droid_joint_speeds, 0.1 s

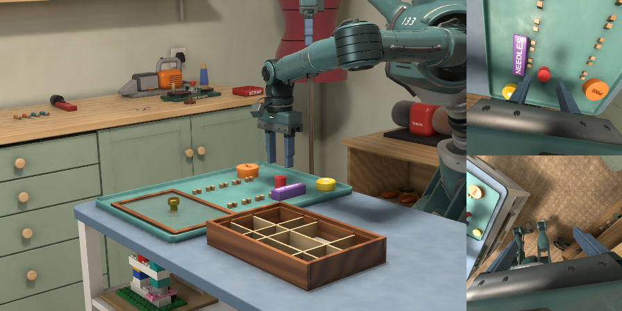R joints 138 53 -109 115 -56 97 -121, 355 -217 322, 0 0 -100, 0 -100 0, 110. L joints 98 46 -110 108 -89 75 102, 435 194 75, 0 0 -100, 66 -75 0, 51. Torso joints 399. Base. Camera 412 1850 495, 8 -97 -24, -100 -7 -3

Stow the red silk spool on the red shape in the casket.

[0.00, 0.00, 0.00, 0.00, 0.00, 0.00, 0.00, 0.00, -0.10, -0.01, -0.04, -0.04, -0.09, -0.09, -0.01, 0.53, -0.001, 0.000, 0.000, 0.00]
